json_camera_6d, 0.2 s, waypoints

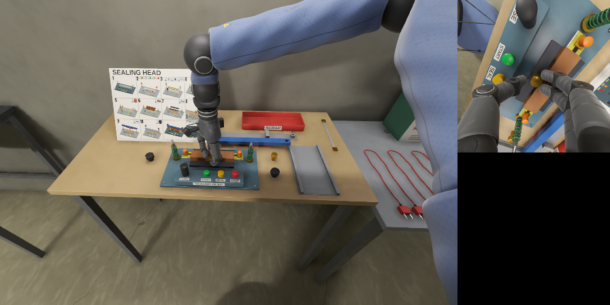R -63 15 721, 0 72 69, -42 -63 65, 24, tips 0 -24 177, 15 23 178, -15 23 178. Base. Head -4 43. Camera 573, 0 -72 -69
{"arm": {"position": [-0.063, 0.015, 0.721], "rotation": [-0.906, 0.290, -0.307, -0.422, -0.627, 0.655], "gripper": 0.024, "thumb": [0.000, -0.024, 0.177], "index": [0.015, 0.023, 0.178], "middle": [-0.015, 0.023, 0.178]}, "base": [0.000, 0.000, 0.000], "head": [-0.070, 0.758]}

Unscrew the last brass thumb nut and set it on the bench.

{"arm": {"position": [-0.063, 0.015, 0.721], "rotation": [-0.846, 0.366, -0.389, -0.534, -0.584, 0.612], "gripper": 0.000, "thumb": [0.000, -0.014, 0.177], "index": [0.015, 0.016, 0.178], "middle": [-0.015, 0.022, 0.178]}, "base": [0.000, 0.000, 0.001], "head": [-0.065, 0.757]}
